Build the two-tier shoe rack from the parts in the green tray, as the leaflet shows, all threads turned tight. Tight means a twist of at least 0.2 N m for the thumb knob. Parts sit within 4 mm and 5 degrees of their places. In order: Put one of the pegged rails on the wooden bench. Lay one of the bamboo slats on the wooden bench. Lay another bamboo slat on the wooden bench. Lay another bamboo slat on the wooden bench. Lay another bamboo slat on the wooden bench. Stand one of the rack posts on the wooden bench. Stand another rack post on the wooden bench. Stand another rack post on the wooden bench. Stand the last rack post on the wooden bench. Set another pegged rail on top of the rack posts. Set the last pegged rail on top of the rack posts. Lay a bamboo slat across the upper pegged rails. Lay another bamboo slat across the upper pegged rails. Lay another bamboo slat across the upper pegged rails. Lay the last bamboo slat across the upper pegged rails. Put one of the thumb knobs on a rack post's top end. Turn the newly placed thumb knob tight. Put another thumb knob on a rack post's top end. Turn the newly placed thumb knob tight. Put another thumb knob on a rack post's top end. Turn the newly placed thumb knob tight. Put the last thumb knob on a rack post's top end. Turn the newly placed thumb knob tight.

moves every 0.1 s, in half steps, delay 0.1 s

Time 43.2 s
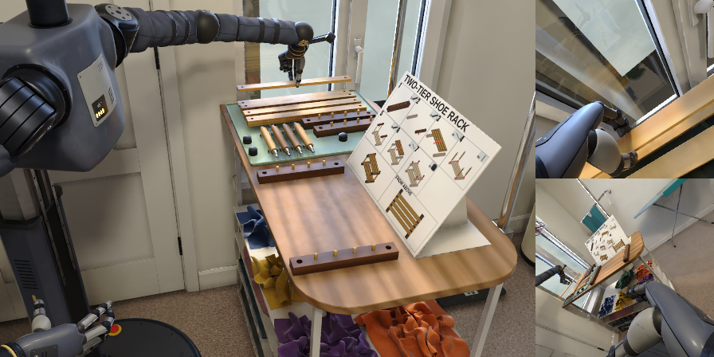C533 R414676415491524597599514505096t515488623i521606624m504606625r487607622l472604602e338655421 L521681679499600500524500403028t515478624i524435626m507435625r490457556l478459551e452619626

hold
L500498496
L496490477500506500500
L492482454500512500500
L486480428500516500500
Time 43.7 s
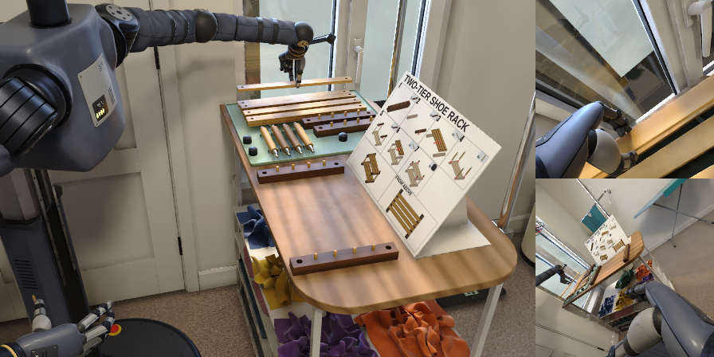C533 R414676415491524597599514505096t515488623i521606624m504606625r487607622l472604602e338655421 L521680675500600500521500402028t515478624i524435626m507435625r490457556l478459551e451618627

L483484407500518500500
L483486396500520500500
L484488393498522499500
L485490391497524501500
L485492391497524501500
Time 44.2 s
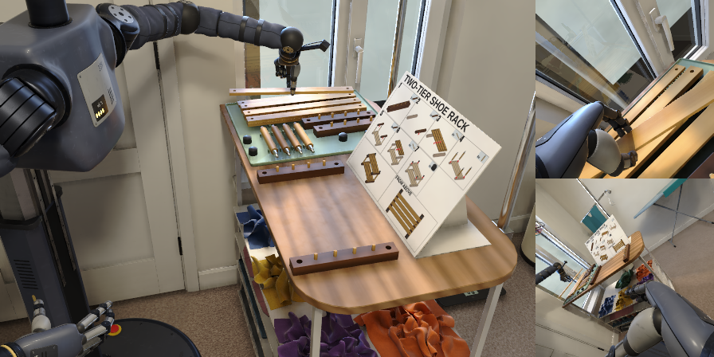C533 R414676415491524597599514505096t515488623i521606624m504606625r487607622l472604602e338655421 L517677650500600501502501400028t515478624i524435626m507435625r490457556l478459551e439614635

L485494391498524499500
L487494392500526500500e502494501
L489494392499526502500
L489494390499528502500
L492496389497530501500
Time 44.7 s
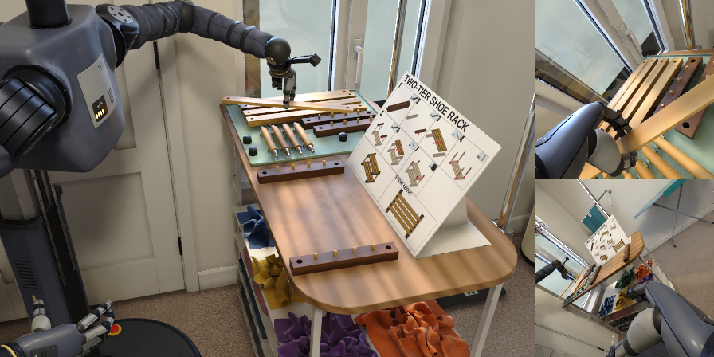C533 R414676415491524597599514505096t515488623i521606624m504606625r487607622l472604602e338655421 L513675621500600501479501402028t515478624i524435626m507435625r490457556l478459551e438613635

L493496392498532499500
L496498391500534500500
L496500391500536500500
L499502392500536500500
L502502391499536502500
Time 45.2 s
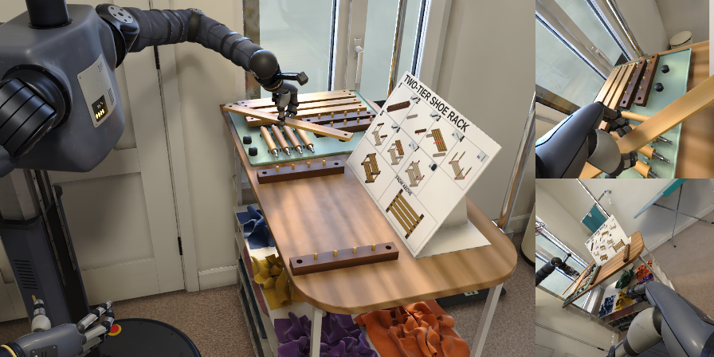C533 R414676415491524597599514505096t515488623i521606624m504606625r487607622l472604602e338655421 L512674591501600501449501414028t515479624i524435626m507435625r490457556l478459551e445619631

L502502391499536502500e547522463
L504504392498536499500e546520460
L506504393498536499500e546524454
L507506391500534500500e548528450
L507506391500532500500e551524443
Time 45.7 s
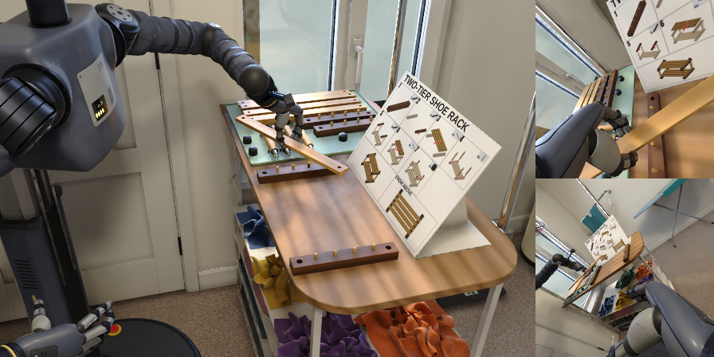C533 R414676415491524597599514505096t515488623i521606624m504606625r487607622l472604602e338655421 L513675562501600501424501435028t515478624i524435626m507435625r490457556l478459551e457626620

L506506393500532500500e548522439
L506508393498532499500e542522437
L506510393498530499500e541518434
L504516396500528500500e537518433
L505518401501528498500e532516435
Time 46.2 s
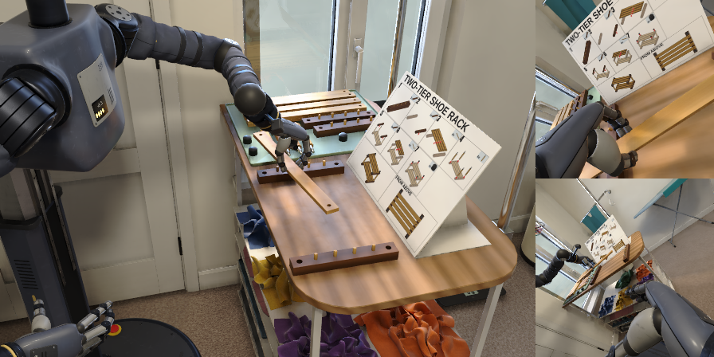C533 R414676415491524597599514505096t515488623i521606624m504606625r487607622l472604602e338655421 L514678533501600500408501460028t515478624i524435626m507435625r490457556l478459551e470632603

L506522414498524499500e522516444
L503526432498520499500e516512455
L501530455498514499500e507512471
L501530475500510500500e500514483
L500520489
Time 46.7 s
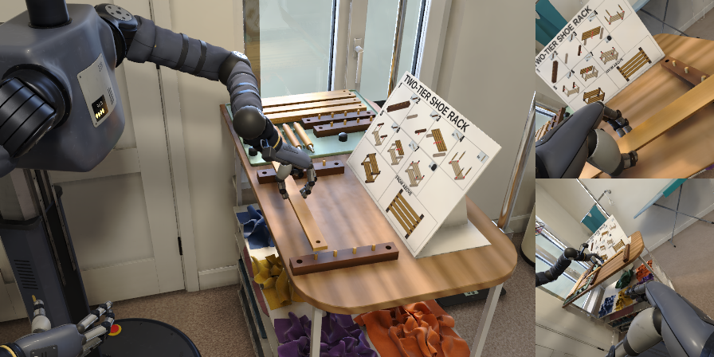C533 R414676415491524597599514505096t515488623i521606624m504606625r487607622l472604602e338655421 L515685514501600500403501477028t515479624i524436626m507435625r490457556l478459551e476636589

hold
L500500500498500499500
hold
hold
L500502500498500499500
